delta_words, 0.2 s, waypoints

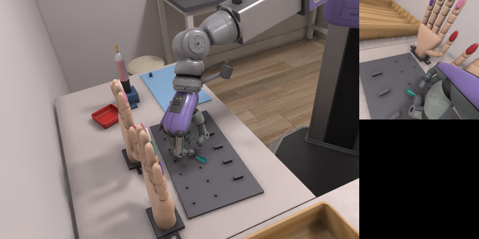R -15 486 507, 25 96 -9, -63 10 -77, 4, tips 17 31 104, 18 64 105, 6 36 87, -9 31 79, -18 32 70. Base. Camera 1312, -7 61 79, 99 11 0

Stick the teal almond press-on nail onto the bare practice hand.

R right 2 down 2 near 2 tipaway 0 open 1t500500500i500500500m500500500r500500499l501500500 B500500500
